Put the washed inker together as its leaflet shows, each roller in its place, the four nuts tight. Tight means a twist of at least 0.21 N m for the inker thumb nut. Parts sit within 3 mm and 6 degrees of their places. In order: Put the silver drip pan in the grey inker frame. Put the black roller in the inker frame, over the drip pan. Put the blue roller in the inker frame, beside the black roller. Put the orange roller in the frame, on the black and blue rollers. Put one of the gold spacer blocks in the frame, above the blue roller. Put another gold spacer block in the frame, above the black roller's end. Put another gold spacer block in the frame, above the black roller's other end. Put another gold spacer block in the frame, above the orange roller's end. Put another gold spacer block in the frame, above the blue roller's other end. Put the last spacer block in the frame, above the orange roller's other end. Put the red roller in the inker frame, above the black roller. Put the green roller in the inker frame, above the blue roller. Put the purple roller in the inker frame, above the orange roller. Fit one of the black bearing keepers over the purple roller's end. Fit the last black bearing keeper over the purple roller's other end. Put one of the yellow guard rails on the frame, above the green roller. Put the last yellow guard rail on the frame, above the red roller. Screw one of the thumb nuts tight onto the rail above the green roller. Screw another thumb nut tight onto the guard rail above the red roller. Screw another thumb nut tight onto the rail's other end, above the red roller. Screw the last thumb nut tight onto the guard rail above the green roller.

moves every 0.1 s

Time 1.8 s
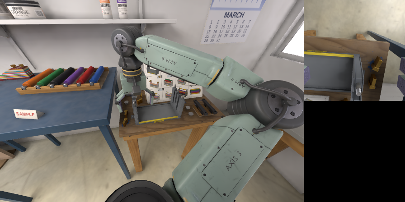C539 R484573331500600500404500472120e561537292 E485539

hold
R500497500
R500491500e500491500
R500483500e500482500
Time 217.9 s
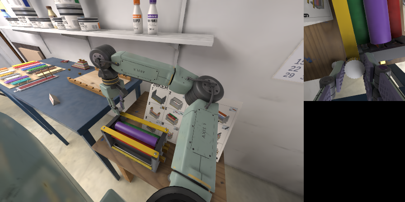C539 R459586342500600500431500427028e544548322 E532539

R500501500500557500500
R500501500500557500500
R500501500500557500500e501489494
R500501500500558500500e500495497
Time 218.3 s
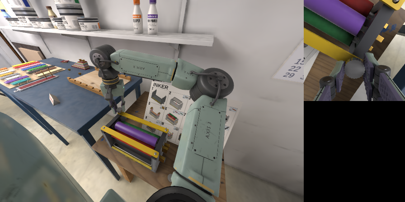C539 R459586342500600500400500502028e545541318 E532539

R500501500500558500500e500501500
R500501500500557500500e500504502
R500501500500558500500e500500500
R500501500500556500500e500502501
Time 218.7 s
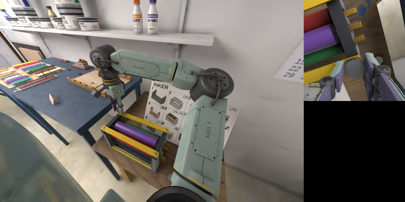C539 R460586341500600500436500577028e545541318 E532539

R500501500500557500500e500498499
R500501500500557500500e500500500
R500501500500557500500e500499500
R500501501500557500500e499502501
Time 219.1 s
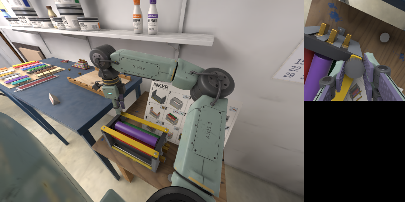C539 R460586341500600500515500599028e545541318 E532539

R500501501500558500500e499502501
R500501501500557500500e500502501
R500501501500558500500e500503502
R500501501500557500500e500498499
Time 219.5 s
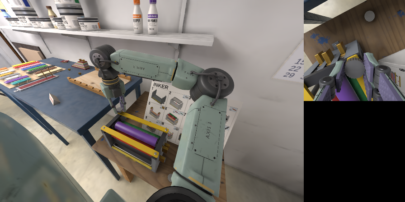C539 R459586341500600500584500554028e545541318 E532539

R500501501500557500500e500500500
R500501501500557500500e500498499
R500501501500557500500e500501501
R500501501500558500500e500501500
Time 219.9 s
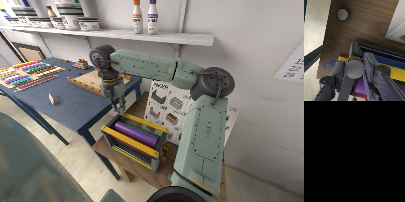C539 R459586341500600500596500473028e545541318 E532539

R500501501500558500500e500502501
R500501501500557500500e500498499
R500500501500557500500e500498499
R500498501500554500500
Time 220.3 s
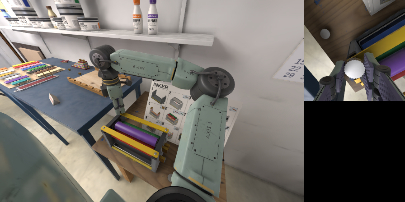C539 R459586342500600500544500410028e545540318 E532539

R500498501500535500500e500492496
hold
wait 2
R500500500500500500500
hold
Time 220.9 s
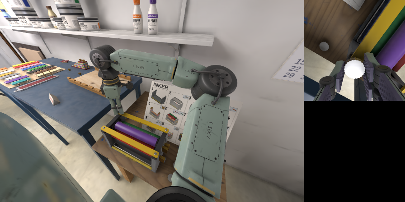C539 R459586342500600500514500401028e545539317 E532539

hold
hold
R500499500500497500510
R500498500500490500508
R500498500500471500500
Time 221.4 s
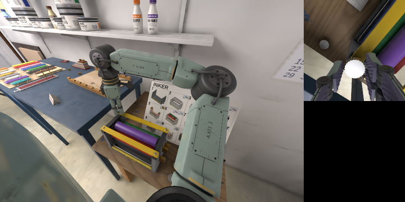C539 R459586342500600500525500403036e545539317 E532539

R500499500500452500500
R500501500500444500500e498523512
R500501500500442500500
R500501499500442500500e497514507
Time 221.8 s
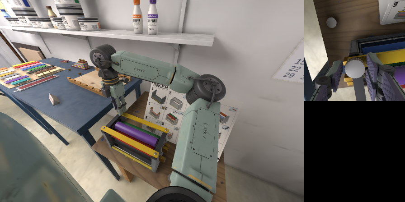C539 R459586341500600500588500453036e544548321 E532539

R501500500501441500500e499507503
R501500500501441500500e499502501
R500500500500441500500e500500500
R500500500500441500500e499499500
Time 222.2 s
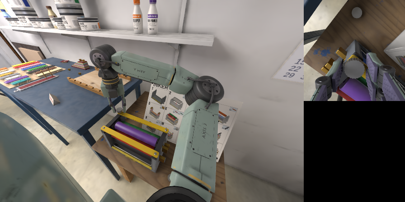C539 R459586341500600500593500537036e544549322 E532539

R500500500500441500500e500500500
R500500500500441500500e500500500
R500501500500442500500e500501500
R500501500500442500500e501496498
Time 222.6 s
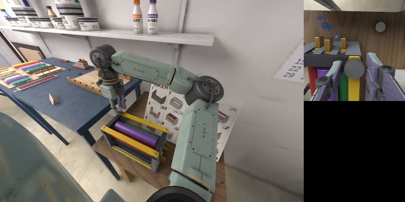C539 R459586341500600500531500595036e544549322 E532539

R500500500500442500500e500500500
R500499500500442500500e500499500
R500501501500441500500e500503501
R500500501500442500500e501498499
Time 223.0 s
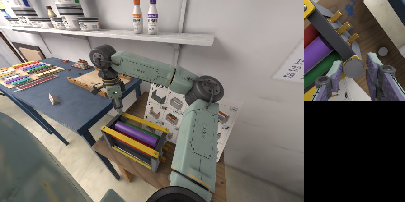C539 R459586342500600500458500591036e544549322 E532539

R500500500500441500500e500502501
R500500500500442500500e500499500
R500501500500441500500e500503501
R500500500500441500500e501499499
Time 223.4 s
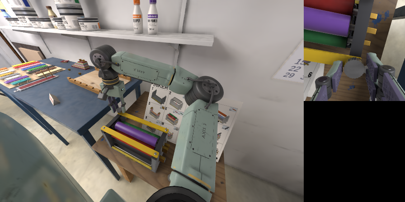C539 R459586342500600500403500525036e544550322 E532539

R500500499500442500500e499502501
R500500500500442500500e500499500
R500501500500441500500e500502501
R500500500500441500500
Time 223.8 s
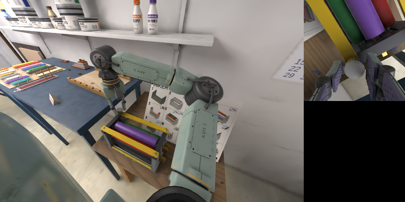C539 R459586342500600500424500435036e544550322 E532539

R500500500500445500500e499503501
R500501500500466500500e501494497
R500500499500488500500
hold
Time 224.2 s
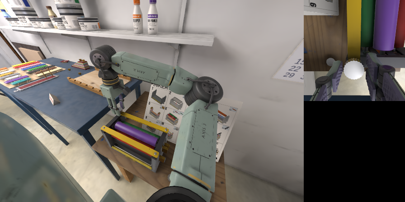C539 R459586341500600500457500409036e544550323 E532539

R500500501500500500500
hold
R500500500500501500464
R500500500500503500500
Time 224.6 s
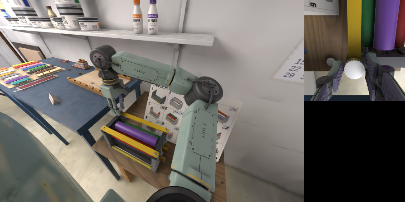C539 R459586341500600500457500410032e544550322 E532539

R500500500500509500500
R500500499500528500500
R500500500500547500500
R500500500500557500500
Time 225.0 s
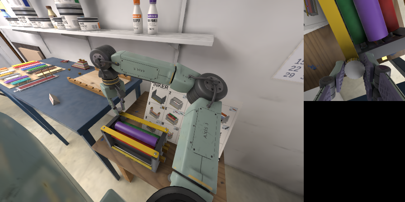C539 R459586342500600500419500442028e545546321 E532539

R500500500500558500500
R499500500500558500500e500489495
R499500500500559500500e499495498
R499500500500558500500e499498499
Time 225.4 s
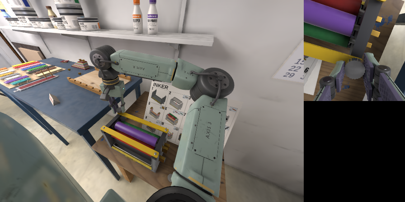C539 R459586342500600500403500523028e545541318 E532539

R499500500500558500500e499501501
R499500500500559500500e499499500
R499500501500559500500e499502502
R499500501500559500500e499500500
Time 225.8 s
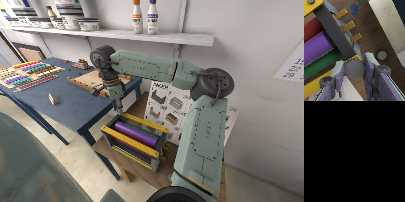C539 R460586342500600500456500590028e545541318 E532539

R499500501500558500500e499501501
R499500501500558500500e499501501
R499500501500559500500e500501501
R500500501500558500500e500503502
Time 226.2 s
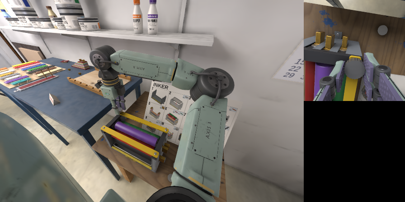C539 R459587341500600500539500592028e545541318 E532539

R500500501500559500500e500500500
R500500501500559500500e500502501
R500500501500558500500e500501500
R500500501500558500500e500501500
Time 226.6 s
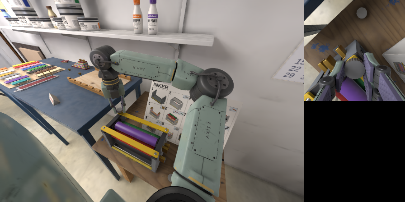C539 R459586341500600500595500530028e545541318 E532539

R500500501500560500500e500497498
R500500501500559500500e500498499
R501500501500558500500e501502501
R501500501500559500500e501500500
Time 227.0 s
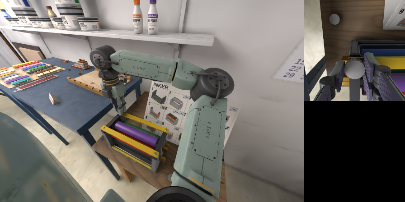C539 R459586341500600500585500447028e545541318 E532539

R501500500500560500500e500501501
R501500500500560500500e500496498
R501500500500554500500
R501500500500534500500
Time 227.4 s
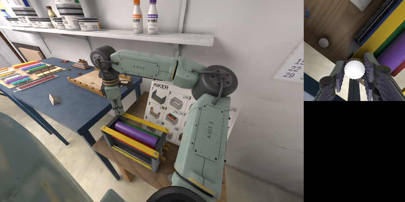C539 R459587341499600500526500403028e546538316 E532539

hold
R501500500500502499500
hold
hold
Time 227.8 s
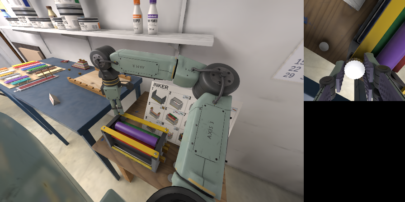C539 R459587342500600500515500401028e545537316 E532539

R501500500500496500510
R501500500500490500508
R500500500500471500500
R499500499500452499500e498521512
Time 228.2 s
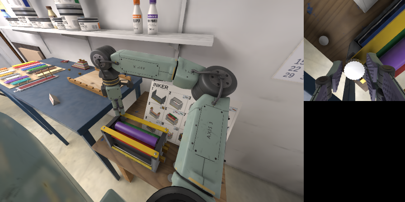C539 R459587342500600500543500410036e546539317 E532539

R500500500500444500500
R500500500500442500500
R500500500500442500500
R500500500500442500500e498508504
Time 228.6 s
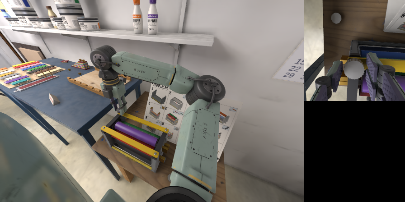C539 R459586341500600500593500463036e545548322 E532539

R500501500500441500500
R500500500501443500500e500500500
R500500500500441500500e500500500
R500500501500441500500e500497499
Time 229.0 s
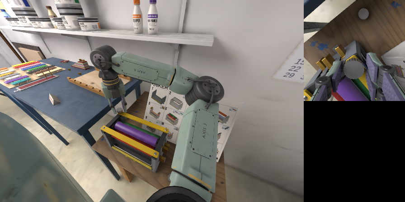C539 R460586342500600500583500556036e544549322 E532539

R500500501500441500500
R500500500500441500500e500498499
R500500500500442500500
R500500500500441500500e501498499
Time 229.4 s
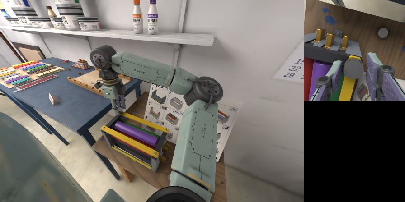C539 R460586342500600500521500598036e544550323 E532539

R500500500500442500500e500500500
R500500500500442500500e501496498
R500500500500441500500
R500500500500442500500e500497499
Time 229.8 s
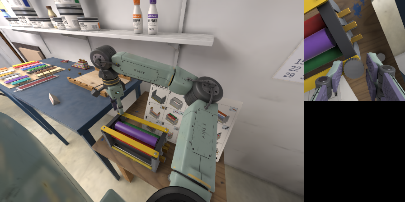C539 R459586342500600500431500572036e544550322 E532539

R499500500500441500500
R500499500500441500500e500497499
R500500500500441500500e500500500
R500500500500442500500e501498499
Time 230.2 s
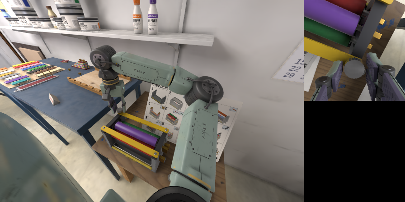C539 R459586342500600500400500494036e544550322 E532539

R500500499500442500500e500503501
R500500500500441500500e501498499
R500500500500441500500e500502501
R500500500500445500500
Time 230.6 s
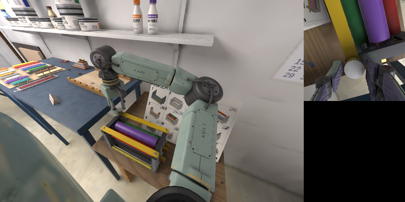C539 R459587342500600500440500420036e544550323 E532539

R500501500500465500500
R500501500500488500500
hold
hold
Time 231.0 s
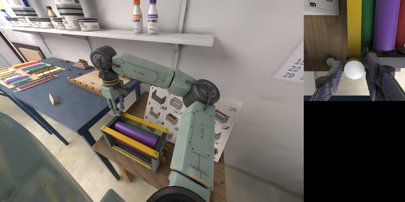C539 R459587341500600500457500410036e544553324 E532539

R500500500500503500464
R500500500500509500500
R500500500500528500500
R500500500500547500500
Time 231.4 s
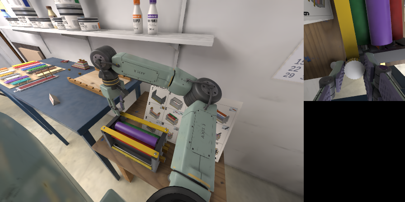C539 R459587341500600500433500426028e544552323 E532539

R500500500500558500500
R500500500500558500500e503476488
R500500500500559500500
R500500500500557500500e500489495
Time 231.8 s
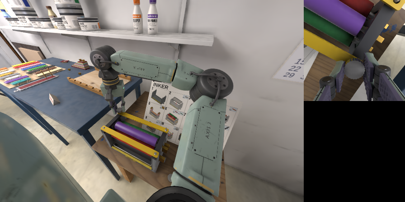C539 R459587342500600500400500503028e545542318 E532539

R500500500500559500500e500495498
R499500500500558500500e499500500
R499500500500558500500e499502501
R500500500500559500500e500502501
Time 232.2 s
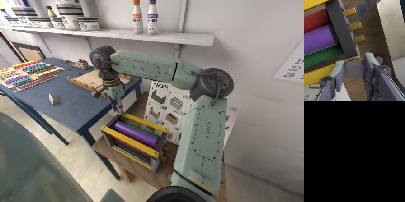C539 R459587341500600500437500578028e545541318 E532539

R500500501500557500500e500502501
R500500501500559500500e500498499
R500500501500558500500e500501501
R500500501500560500500e500497499
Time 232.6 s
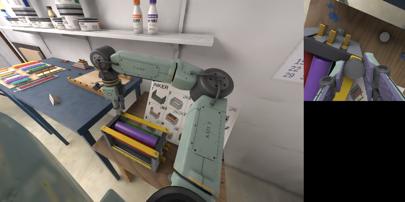C539 R460587341500600500518500598028e545541318 E532539

R500500501500559500500e500500500
R500500501500558500500e500499499
R500500501500559500500e500501500
R500500501500559500500e500502501
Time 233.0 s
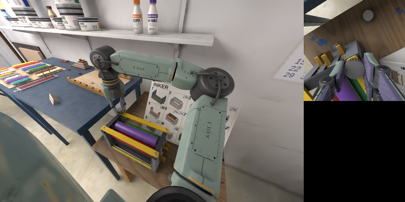C539 R459587341500600500587500550028e545541318 E532539

R500500501500558500500e501500500
R500500501500559500500e501502501
R501500501500559500500e501499499
R501500500500559500500e501501500
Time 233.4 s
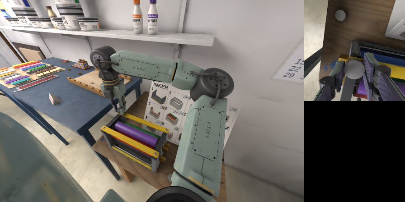C539 R459587341500600500594500467028e545541318 E532539

R501500500500559500500e500502501
R500500500500559500500e500500500
R500500500500558500500
R500500500500553500500e500482490
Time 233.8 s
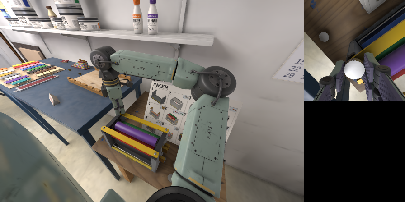C539 R459587341500600500536500407028e545539317 E532539

R501500500500534500500
hold
R500500500500502499500
hold
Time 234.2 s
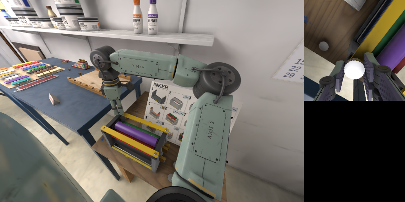C539 R459587341500600500516500401028e545536315 E532539

hold
R501500500500497500510
R501500500500491500508
R501500500500472500500
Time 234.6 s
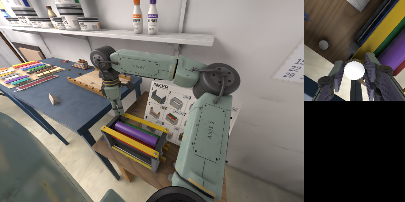C539 R460587342500600500526500403034e545537315 E532539

R500500500500453500500e500522512
R500500500500443500500
R499500500500442500500
R500500500500442500500
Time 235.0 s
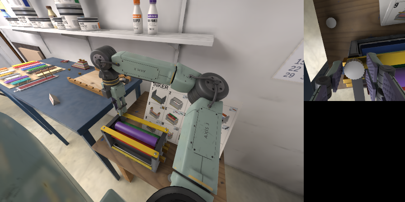C539 R460587341500600500589500455036e545546320 E532539

R500501500500441500500e498513506
R500501500500442500500e499506503
R500500500501443500500e499499500
R500500500501441500500e499500500
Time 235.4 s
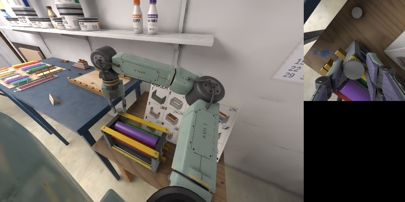C539 R460587342500600500593500537036e545549322 E532539

R500500500500441500500e499499500
R500500500500441500500e499501501
R500500500500441500500e500499500
R500500500500443500500e499502501
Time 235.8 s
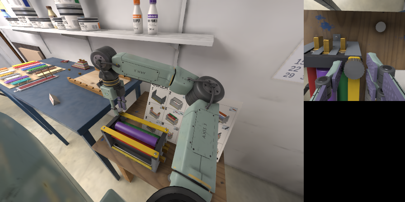C539 R460587341500600500531500595036e545550322 E532539

R500500501500442500500e499499500
R500500500500442500500e499500500
R500500500500441500500e500498499
R500500500500441500500e499501501
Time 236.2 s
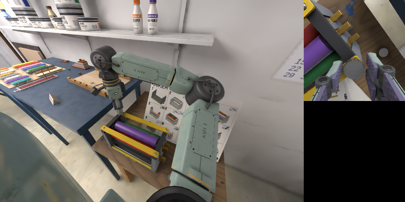C539 R459587342500600500448500585036e544549322 E532539

R500500500500443500500e500499500
R499500500500441500500e499501501
R500500500500440500500e501499499
R500500500500441500500e500501500
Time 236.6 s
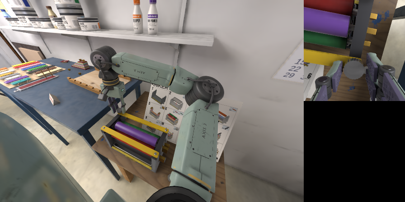C539 R459587342500600500401500516036e544549322 E532539

R500500500500443500500e500500500
R500500500500441500500e499501501
R500500500500442500500e500498499
R500500499500443500500e500500500
